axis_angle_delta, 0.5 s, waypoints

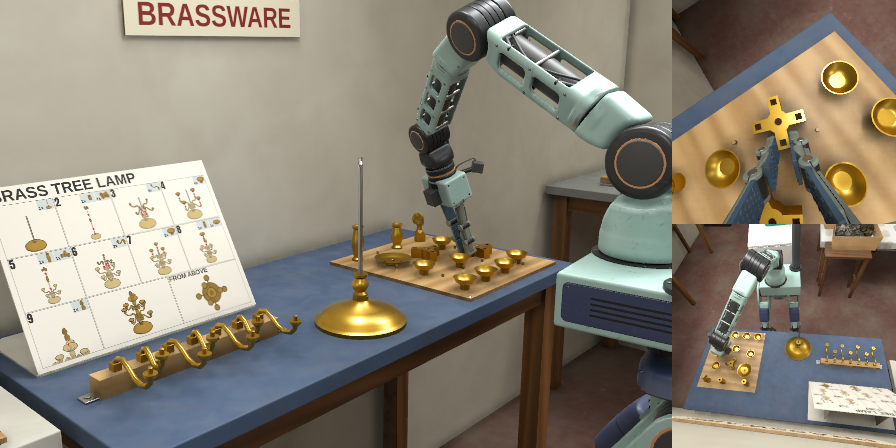R 503 -313 28, -15 -34 -93, -91 42 -1, 16. Base. Camera -272 1116 460, 61 -76 -23, -78 -63 -1

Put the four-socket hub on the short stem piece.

position: -0.4 14.5 11.8; rotation: -0.02 0.04 -1.00 3.5; gripper: 0.7
